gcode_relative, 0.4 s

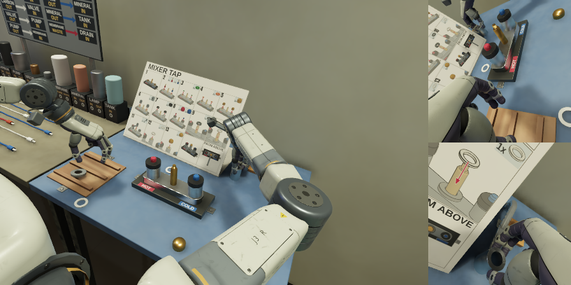R 720 -148 47, -10 -1 -99, 98 -17 -10, 26, tips 15 27 124, 24 69 125, 7 66 125, -10 43 56, -22 42 51. L 446 238 94, -5 -2 -100, -62 78 1, 51, tips 15 -14 124, 24 -79 126, 7 -80 126, -10 -40 66, -21 -39 60. Base. Camera 38 -308 576, 79 31 -53, 43 -89 12

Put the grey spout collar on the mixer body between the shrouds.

T1 G91 G1 X0.0 Y0.0 Z0.0 A0.0 B0.0 C0.0 S10.8
T2 G91 G1 X-2.2 Y26.9 Z-13.6 A-2.3 B3.0 C-14.5 S52.0
